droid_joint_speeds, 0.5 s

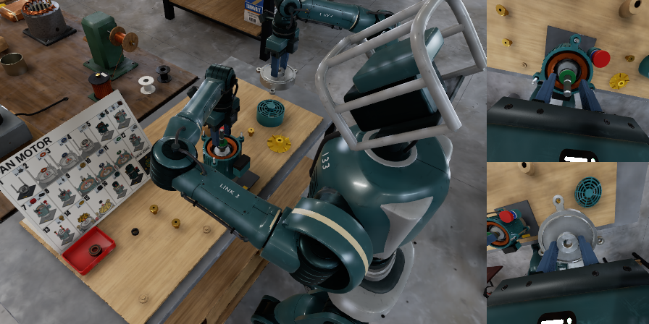R joints 109 58 -88 102 -76 105 -134, 437 -290 330, 1 0 -100, -1 -100 0, 40. L joints 101 8 -96 82 -79 87 -107, 461 -29 231, 1 0 -100, -1 -100 0, 45. Torso joints 417. Base. Camera -4 547 979, 36 -54 -76, -81 -58 3

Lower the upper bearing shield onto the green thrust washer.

[0.00, 0.00, 0.00, 0.00, 0.00, 0.00, 0.00, 1.00, 0.17, 0.03, 0.12, -0.07, 0.14, 0.18, 0.14, 0.59, 0.000, 0.000, 0.000, 0.000]
